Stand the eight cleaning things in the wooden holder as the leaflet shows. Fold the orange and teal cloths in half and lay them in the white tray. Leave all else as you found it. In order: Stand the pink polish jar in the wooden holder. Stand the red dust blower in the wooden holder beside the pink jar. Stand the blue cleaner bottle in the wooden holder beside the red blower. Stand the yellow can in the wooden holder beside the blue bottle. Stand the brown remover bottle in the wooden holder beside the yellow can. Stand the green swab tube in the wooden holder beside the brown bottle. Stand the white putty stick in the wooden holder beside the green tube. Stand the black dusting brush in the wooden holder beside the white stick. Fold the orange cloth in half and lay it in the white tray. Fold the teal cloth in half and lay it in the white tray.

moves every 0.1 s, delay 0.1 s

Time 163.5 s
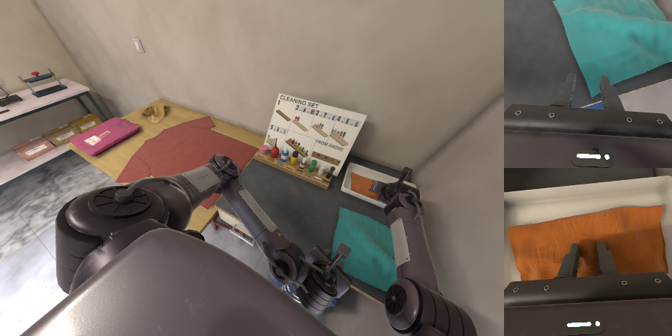C549 R641658358535574558585500448026e574599250 L565649286558568544561500421036e476595328 E538548

hold
hold
hold
hold
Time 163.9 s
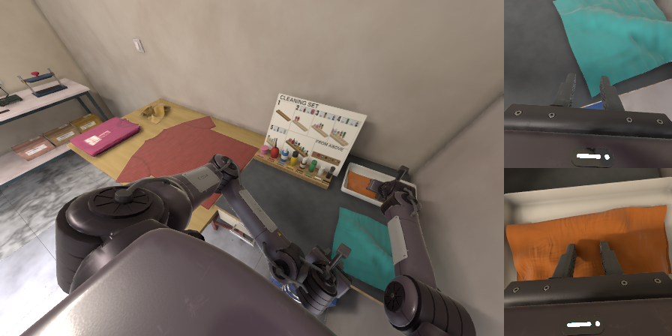C549 R640658359535574558585500448035e574599251 L565649286558568544561500421036e476595328 E538548

hold
R498488498
R498476496
R496470486500502500500
R493474472501504499500
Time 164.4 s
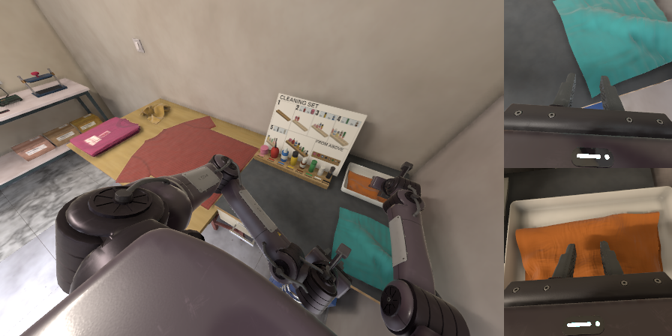C549 R639650356536574557585500447036e571604247 L565649286558569544561500421036e475595328 E538548

R489485460502505498500
R487496452502506498500
R486501448502507498500
R486502448502508498500
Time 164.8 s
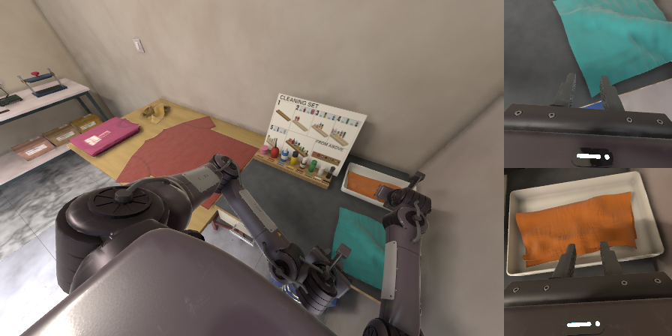C549 R634646337543571556580500440036e562619230 L565649286558568544561500421036e476595328 E538548

R486502448502508498500
R486502448502507498500e480515458
R486502448502507498500
R486502448502508498500
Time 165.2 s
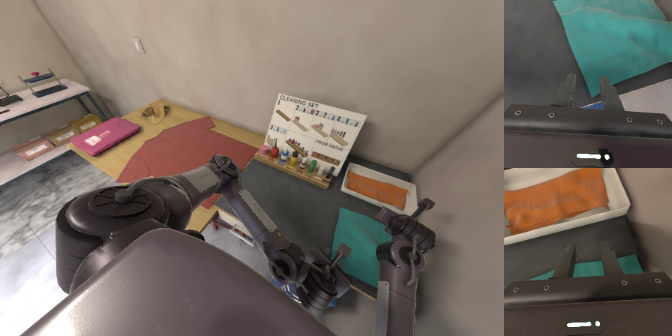C549 R627647314550568553573500431036e553627210 L565649286558568544561500421036e476595328 E538548

R486502448501508498500
R487502448501507498500
R487502448502507498500
R486502448502508498500
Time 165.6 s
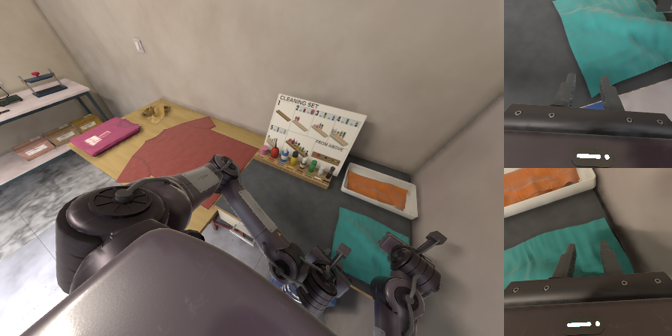C549 R621648292558565549565500424036e545627190 L565649287558568544561500421036e475595329 E538548

R486502448502508497500
R486501450502507498500
R488501457501506498500
R491501468501505498500
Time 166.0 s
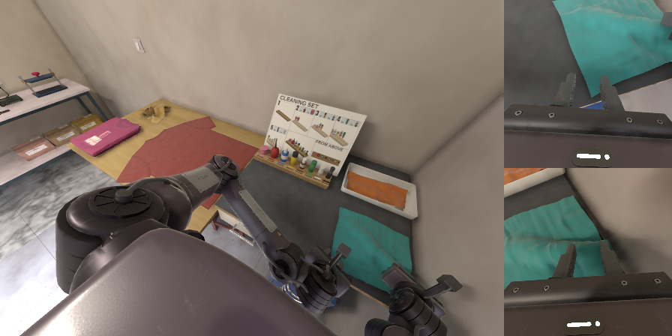C548 R615649271565562544556500417036e535622171 L565649287558568544561500421036e476595329 E538548

R495501483
hold
hold
hold
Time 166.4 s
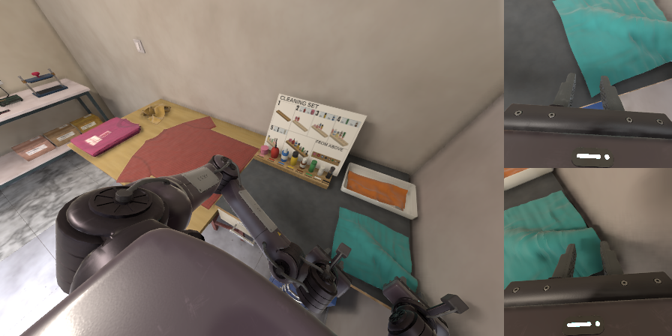C549 R614649267566561543554500416036e533620168 L566649287558568544561500421036e475595329 E538548

R499506498 L508506497
R498512496 L517514495
R498514496 L520517494
R499514498 L518515495
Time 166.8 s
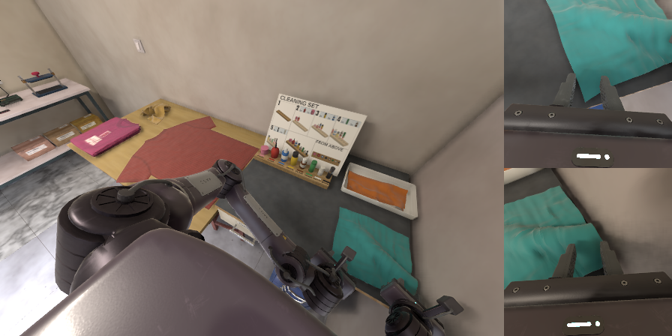C549 R614653266566561543554500416036e533619167 L571653286558568544561500421036e478597326 E538548

R497513500 L510512497
R496510502 L502509499
R495509503 L499508500
R495508503 L499507500
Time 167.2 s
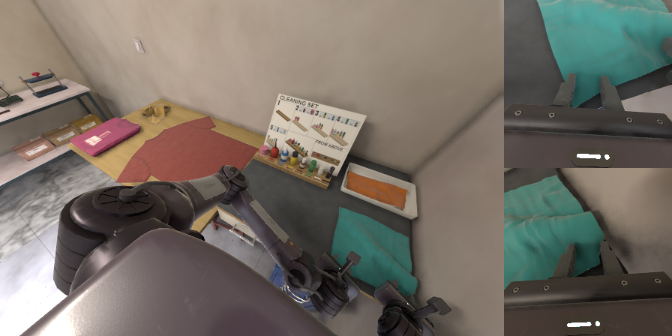C549 R613659266566561543554500416036e532619167 L575659285558568544561500421036e482600323 E538548

R497505501
hold
hold
R495504502 L501504499
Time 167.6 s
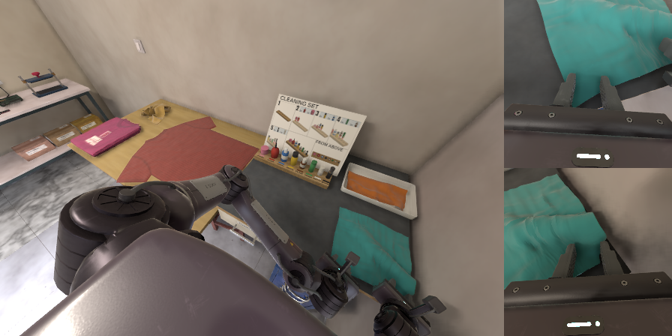C548 R614659267567560543554499416036e532619168 L575659285558568545561500421036e483600323 E538548

R493504503 L503504498
hold
R496504501499500502494 L503504498499500500494
hold
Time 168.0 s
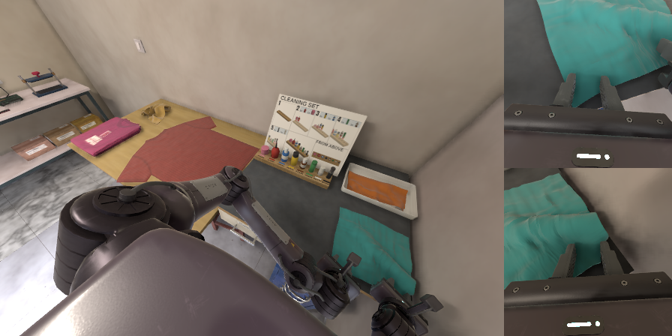C548 R613659267568560542554499416036e532620168 L576659285558568545562500421036e484600322 E538548

L502504498
L501504499500501500494
hold
L500504500499500500494
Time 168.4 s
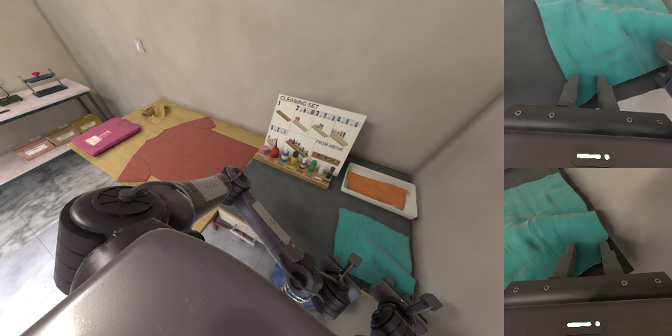C548 R613659268567561542554499416035e532620169 L576659285558568545561500421027e484600323 E538548

R497504500500499502504
R497504501500499502504 L500504500499500501494
R497504501500499501504
R497504502500499501504 L499504500500500500494
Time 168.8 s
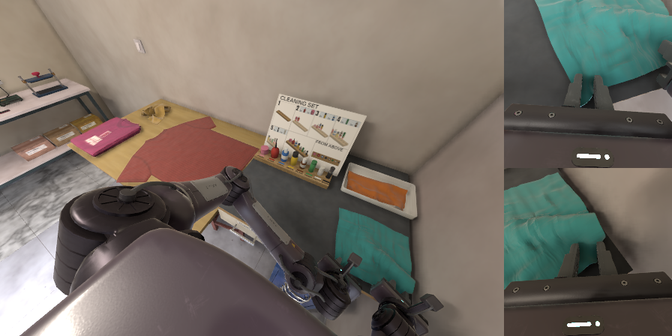C548 R613659267568560542554499416024e532620169 L576659285558568545562500421017e484600322 E538548

R497504502500499502504
R497504502500500502504 L500504500499501501496
R497504502500500502504 L500504500499501501500
R496504502500499502504 L499504500499500500497
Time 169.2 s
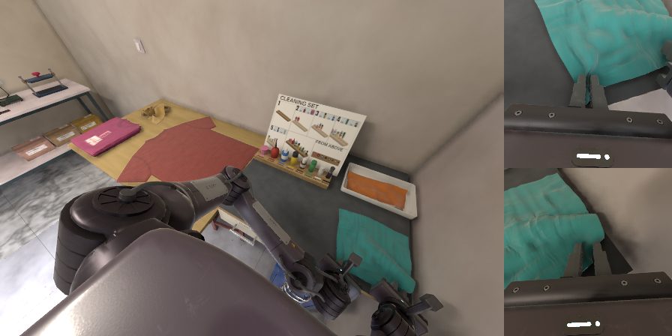C548 R613659267568561542553499415014e532620169 L576659285558568545561500421006e484600323 E538548

R497504502500499502504
R497504501500499501504
R497504501500499501504
R498504501499499501504
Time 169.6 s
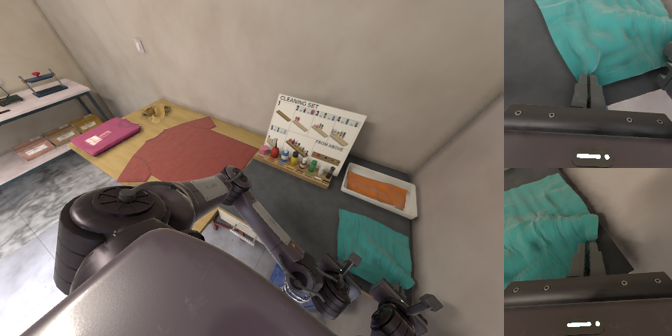C548 R612659268567560543554500416004e532620168 L576659285558568545562499421002e484600323 E538548

R498504500499499502504
R498504500499500502504
R498504500500500501500 L499503500
R498499500 L499499500
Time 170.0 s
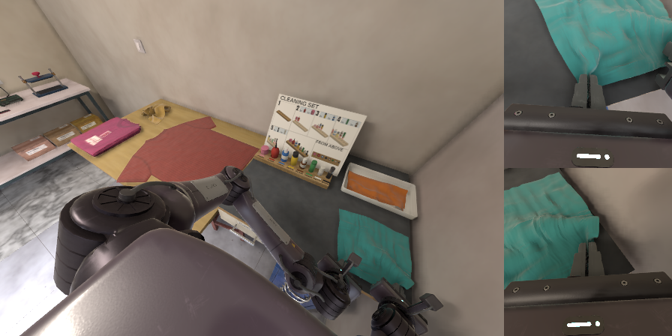C548 R612659268567561543554499416002e532620169 L576659285558568545561499421002e484600323 E538548

R498495500 L499494500
R499495500 L499494500
hold
hold
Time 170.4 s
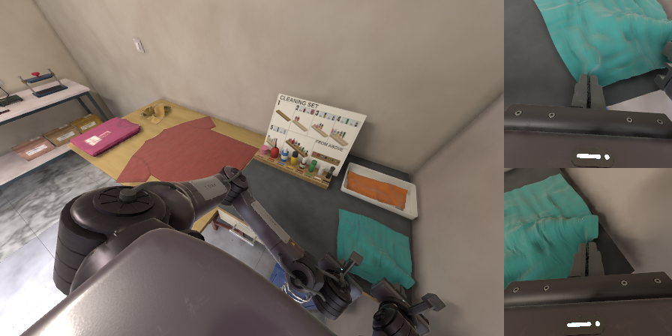C549 R611658267566562543554500416002e531620168 L576658284558568545561500421002e482600322 E538548

hold
R503489506500499500500 L503490506502501499500
R507479514500498500500 L507479513503502497500
R511469521500497500500 L511469521503502495500e492492510
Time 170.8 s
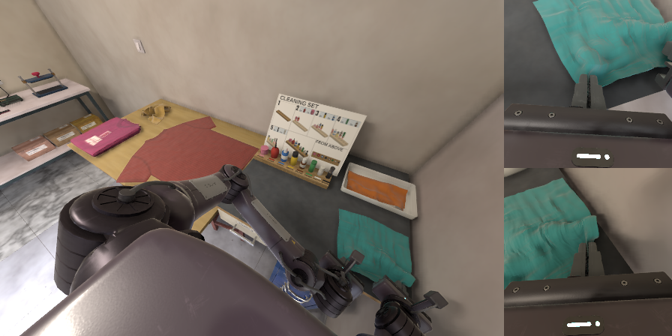C548 R613653271566561544556500417002e533621171 L578653287560566545560500420002e482598325 E538548

R513463525500497500500 L513463525504502495500e490491511
R514460527501496499500 L514459527504502494500e489490512
R514459527502495498500 L515458527504502495500
R515459527504494496500 L515459526503502497500
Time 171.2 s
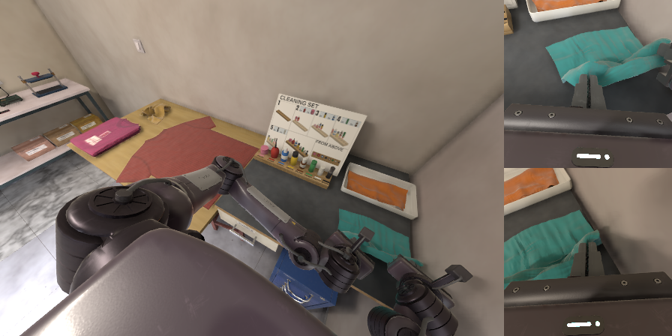C549 R620636282563560549561500421002e542626182 L584636299566559547558500418002e477595328 E538548

R515459527507493493500 L515460526
R514460527508493492500 L515461528
R514460528508492491500 L515462529
R515462531508492491500 L516464531
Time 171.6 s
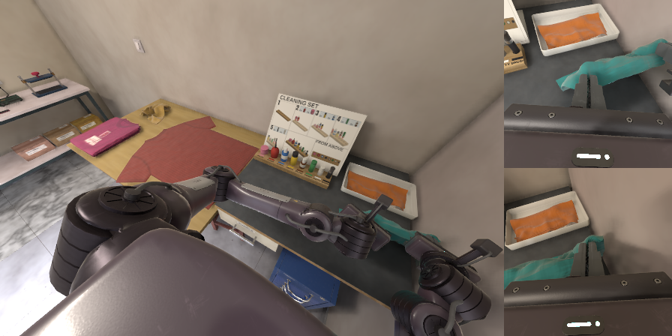C549 R627618294564547561569500428002e547628192 L591619311567558546557500418002e474603322 E538548

R515466532507493492500 L517467532
R515472531504497496500 L517473533
R515478530500502500500 L516478533
R516482530498504502500 L516483534e518499492
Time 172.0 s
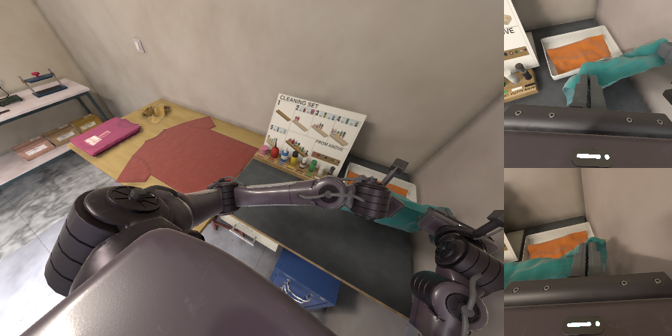C549 R634606309564540566572500431002e556627206 L599607326567558546557500418002e480607316 E538548

R516485530498504503500 L517485534e518496494
R515487531498504503500 L517487533
R515487530497504502500 L517488533
R513488526497504502500 L514490529
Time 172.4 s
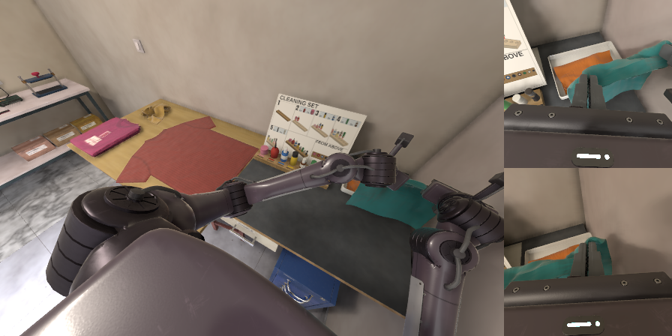C549 R642601322566545560568500426002e569620221 L608602341567558546557500418002e488604314 E538548

R510490520498503502500 L510491523
R505494510 L505494511
L500497502
R498499498
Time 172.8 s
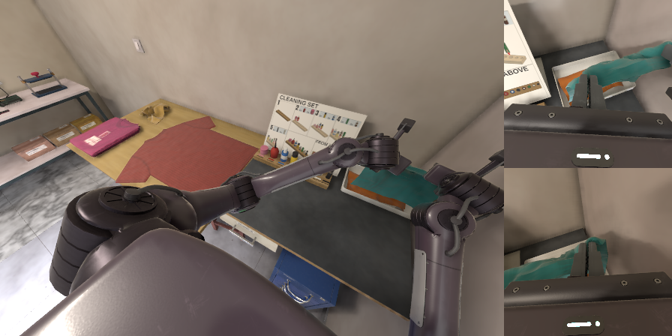C549 R645598328567547558566500424002e573616227 L611600347567557546557500418002e491601315 E538548

hold
hold
hold
R499499500
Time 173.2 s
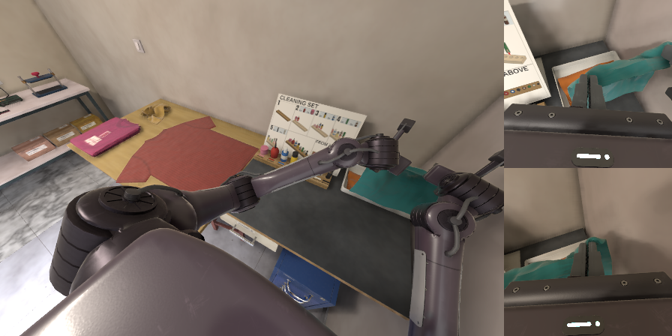C549 R645598328566547558566500425002e574616227 L611600347567557547557500418002e491601315 E538548

hold
hold
hold
hold
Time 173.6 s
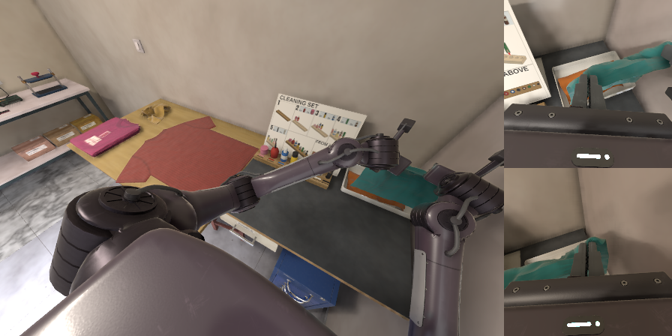C549 R645598328567547558566500425002e574616227 L611600347567557547557500418002e491601315 E538548

hold
hold
hold
hold
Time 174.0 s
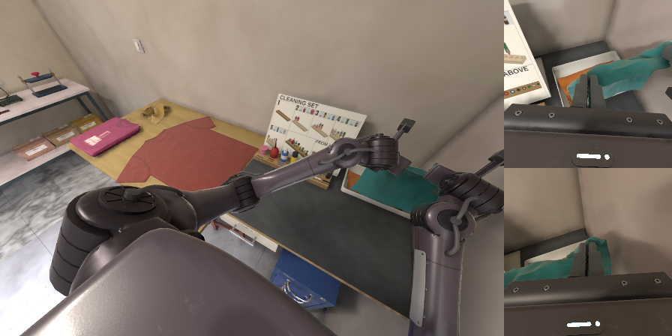C549 R645598328567547558566500425002e574616227 L611600347567557547557500418002e491601315 E538548

hold
hold
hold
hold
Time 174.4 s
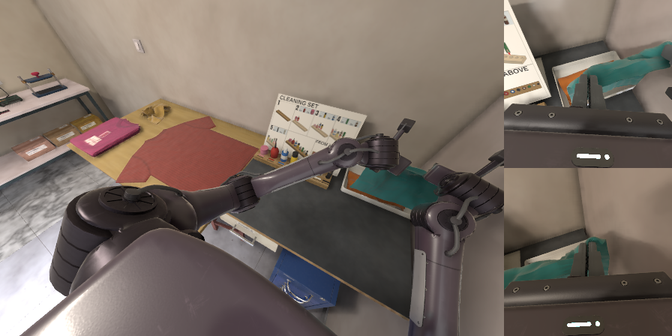C549 R645598328567547558566500425002e574616227 L611600347567557547557500418002e491601315 E538548

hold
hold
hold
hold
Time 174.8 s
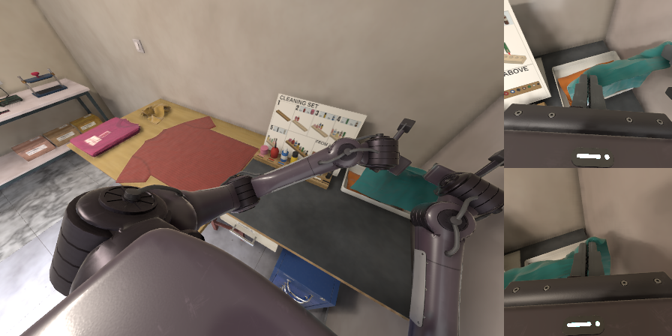C549 R645598328567547558566500425002e574616227 L611600347567557547557500418002e491601315 E538548

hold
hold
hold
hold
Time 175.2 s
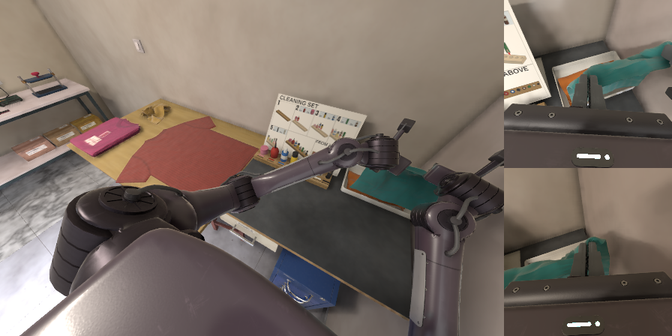C549 R645598328567547558566500425002e574616227 L611600347567557547557500418002e491601315 E538548

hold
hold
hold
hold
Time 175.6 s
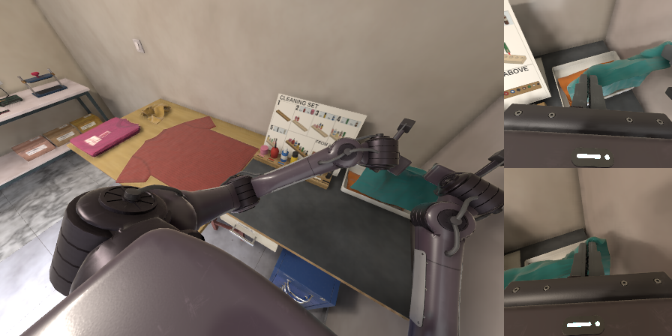C549 R645598328567547558566500425002e574616227 L611600347567557547557500418002e491601315 E538548

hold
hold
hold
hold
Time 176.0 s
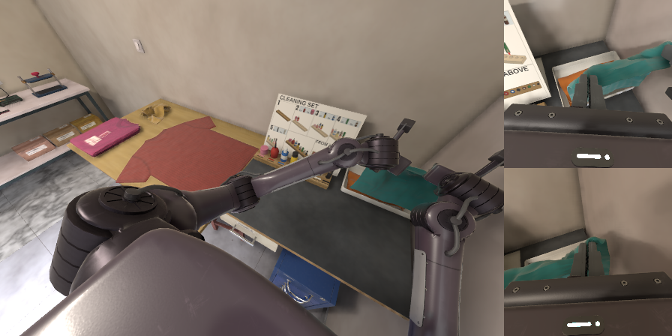C549 R645598328567547558566500425002e574616227 L611600347567557547557500418002e491601315 E538548

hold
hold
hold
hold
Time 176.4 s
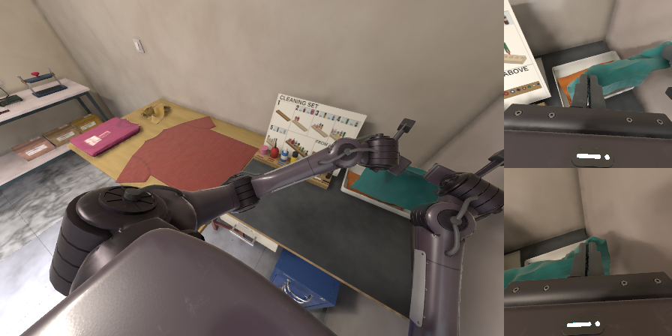C549 R645598328567547558566500425002e574616227 L611600347567557547557500418002e491601315 E538548

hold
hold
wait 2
R499507505498500502500 L501507507
R501515511496500505500 L503515515
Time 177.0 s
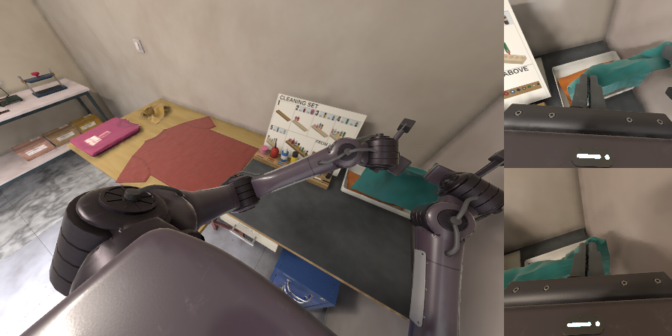C549 R645599328566548558566500425002e574616228 L611600347567557547557500418002e491601316 E538548

R503520514495500506500 L505519520
R505521515495500505500 L507521520
R509521515497500503500 L510521518
R512521515 L513520516
